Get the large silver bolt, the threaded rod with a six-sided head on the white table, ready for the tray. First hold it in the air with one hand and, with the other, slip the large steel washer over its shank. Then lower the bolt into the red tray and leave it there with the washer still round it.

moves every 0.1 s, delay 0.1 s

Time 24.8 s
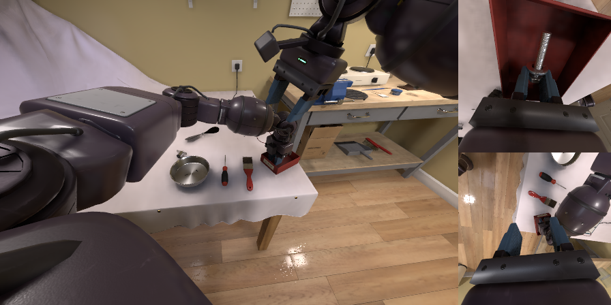C540 R526535328475596512445476580052e600517267 L546615371500600500553500415022e464547357

L500500500
hold
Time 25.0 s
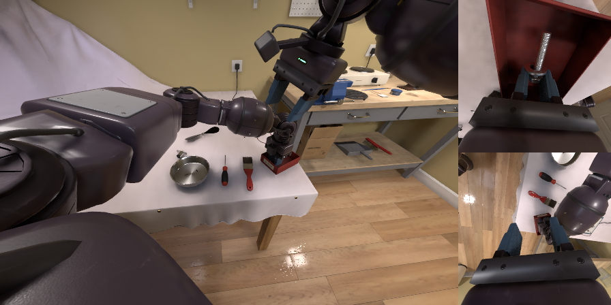C540 R526535328475596512445476580052e600516267 L547616371500600500553500415022e464548357

L500500500500500500520
L500500500
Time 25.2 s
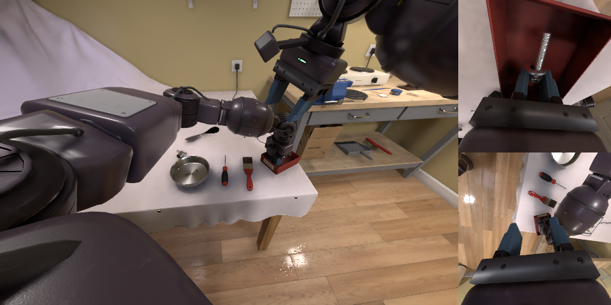C540 R526535328475596512445476580052e600517267 L547616371500600500553500415022e464548357

hold
hold
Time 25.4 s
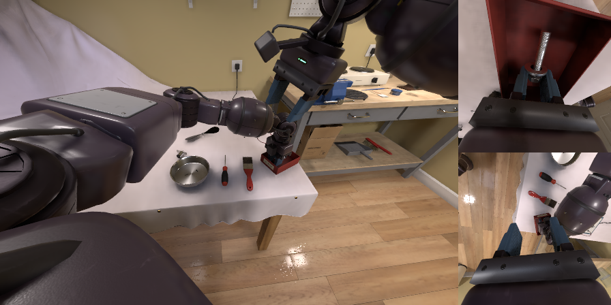C540 R526535328475596512445476580052e600517267 L547616371500600500553500415032e464548357

L500498500
L500490500
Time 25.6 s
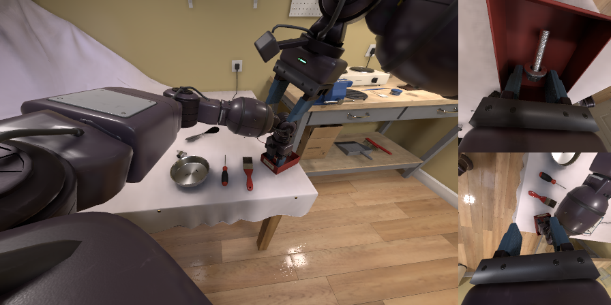C540 R526535328475596512445476580052e600517267 L547616371500600500553500415042e464548357

L500479500
L500466500
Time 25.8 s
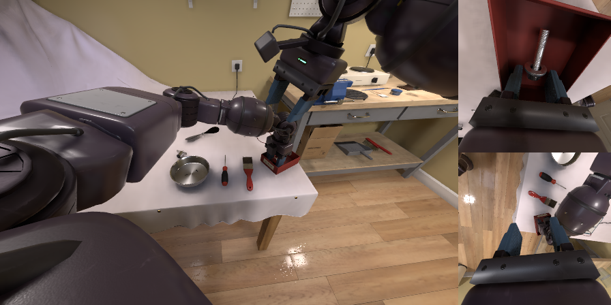C540 R526535328475596512445476580052e600517267 L547614371500600500553500415042e464547357

L500457500
L500452500
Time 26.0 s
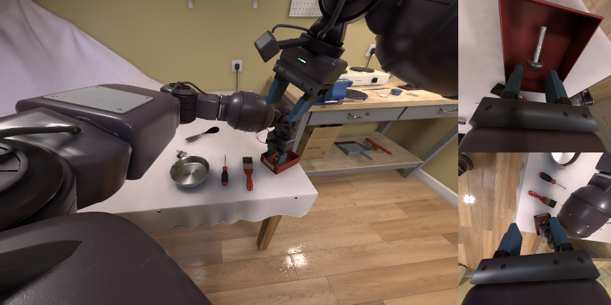C540 R526535328475596512445476580052e600517267 L547608371500600500553500415042e463544358

L500453500
L500460500
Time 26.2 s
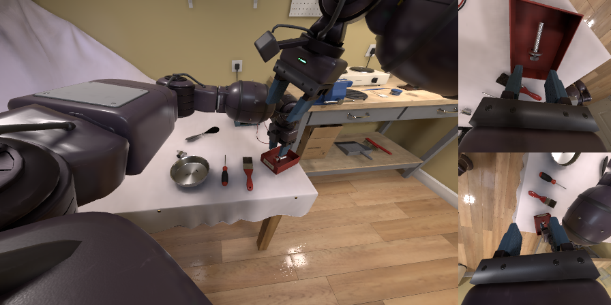C540 R526535328475596512445476580052e600517267 L547598371500600500553500415042e462539359

L500470500
L499484500
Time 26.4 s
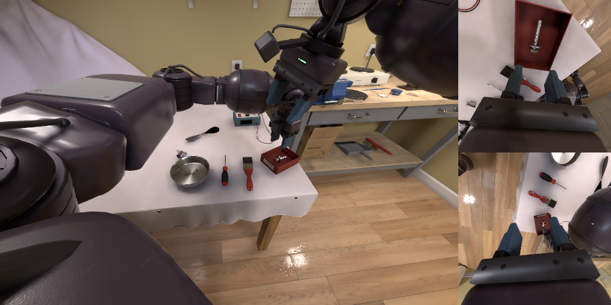C540 R526535328475596512445476580052e600517267 L547589371500600500553500415042e461535359

hold
hold
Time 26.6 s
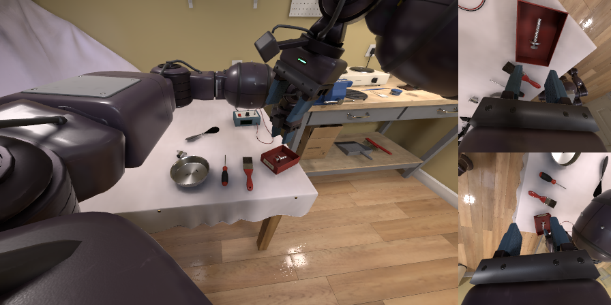C540 R526535328475596512445476580052e600517267 L546585371500600500553500415042e461533359

hold
hold
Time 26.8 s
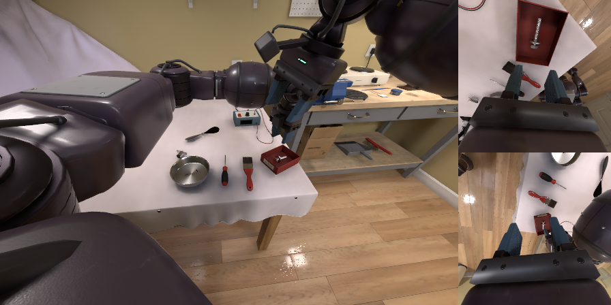C540 R526535328475596512445476580052e600517267 L546585371500600500553500415042e461533359

hold
hold
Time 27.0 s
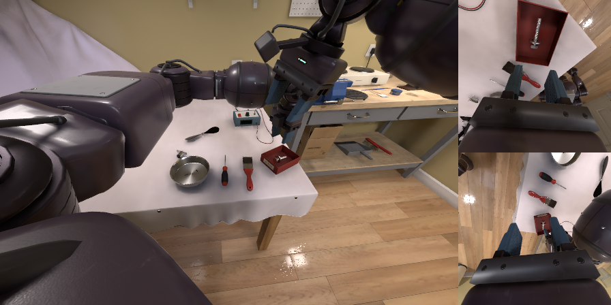C540 R526535328475596512445476580052e600517267 L546585371500600500553500415042e461533359

hold
hold
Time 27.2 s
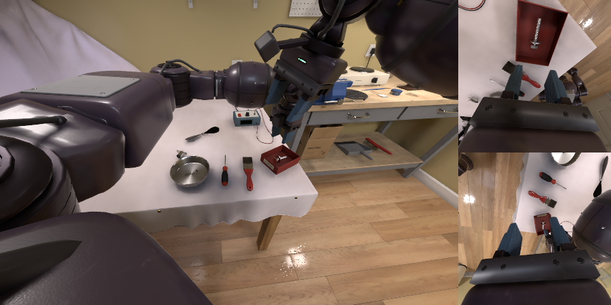C540 R526535328475596512445476580052e600517267 L546585371500600500553500415042e461533359

hold
hold
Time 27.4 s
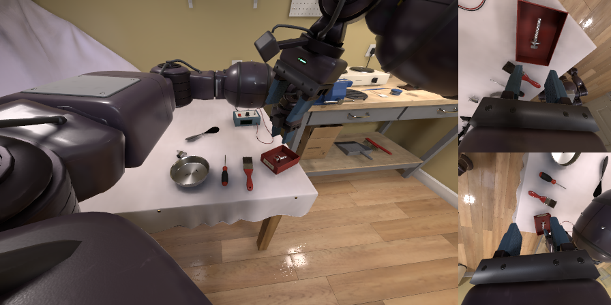C540 R526535328475596512445476580052e600517267 L546585371500600500553500415042e461533359

done
